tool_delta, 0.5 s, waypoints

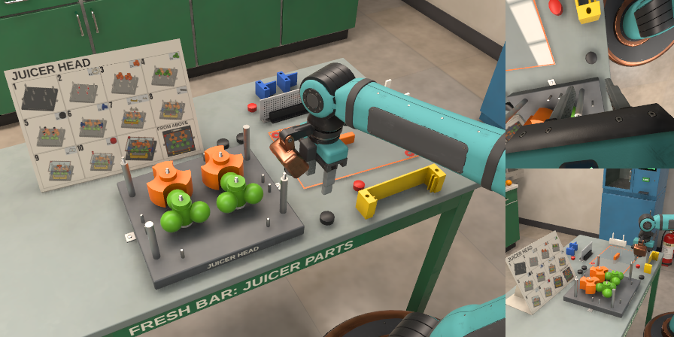R 131 743 762, -1 100 0, 44 0 -90, 55. Base. Camera 884, -1 68 73, 100 1 0

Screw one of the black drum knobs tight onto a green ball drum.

R528512602501500483500 B500500500
